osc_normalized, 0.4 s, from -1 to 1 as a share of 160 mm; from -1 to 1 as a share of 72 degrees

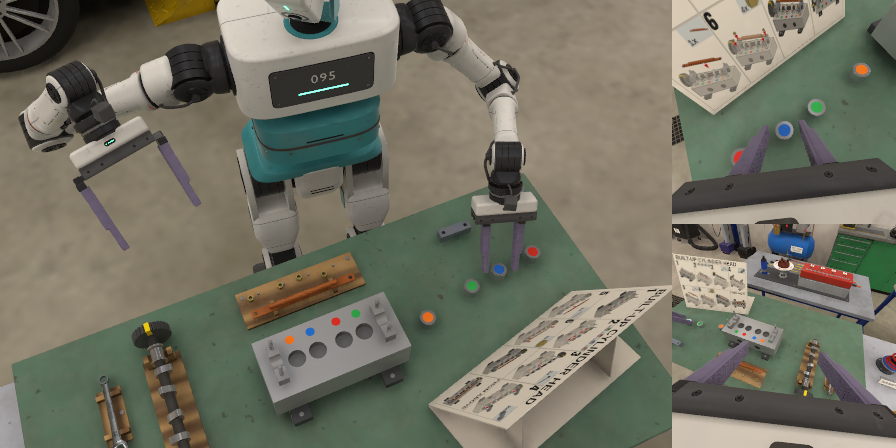R 361 -345 397, 67 29 -68, 37 -93 -4, 128. L 434 315 40, 49 -9 -87, -19 -98 0, 55. Base. Camera 1039 -197 1342, -52 12 -84, 26 96 -2

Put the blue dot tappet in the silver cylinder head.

[0.000, 0.000, 0.000, 0.000, 0.000, 0.000, -1.00, 0.016, -0.006, -0.034, 0.000, 0.000, 0.000, 0.16, 0.000, 0.000, 0.000]
